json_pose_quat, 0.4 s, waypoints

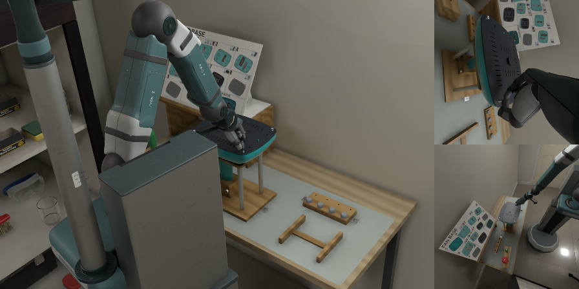R 159 -455 293, -31 -23 -92, 66 -75 -3, 0, tips 17 35 106, 19 54 109, 6 45 63. Base. Camera -866 448 1194, 66 -52 -54, -65 -76 -7
{"arm": {"position": [0.159, -0.455, 0.293], "rotation": [0.054, 0.916, 0.350, -0.190], "gripper": 0.000, "thumb": [0.017, 0.035, 0.106], "index": [0.019, 0.054, 0.109], "middle": [0.006, 0.045, 0.063]}, "base": [0.000, 0.000, 0.000]}

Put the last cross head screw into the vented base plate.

{"arm": {"position": [0.159, -0.454, 0.291], "thumb": [0.018, 0.041, 0.102], "index": [0.020, 0.047, 0.104]}}
